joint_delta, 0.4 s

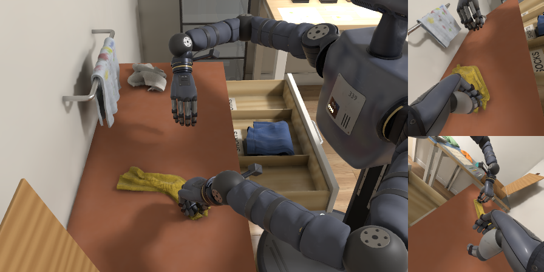R joints 62 68 -58 106 116 -68 -53, 467 -235 842, 2 14 -99, 13 98 14, 36, tips 15 21 124, 21 72 125, 4 72 125, -12 73 121, -28 75 109. L joints 89 42 -104 106 88 -35 -3, 510 53 767, 3 -7 -100, -40 91 -8, 0, tips 15 -41 125, 22 -53 126, 4 -51 125, -12 -47 122, -28 -49 110. Torso joints 537. Base. Camera 671 697 1550, -20 -75 -63, -97 25 0

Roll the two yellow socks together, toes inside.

R500499500499500500500500t500500500i500500500m500501500r500499500l500500500 L504495496500494491509500t506457474i496525487m501512493r500500500l500500500
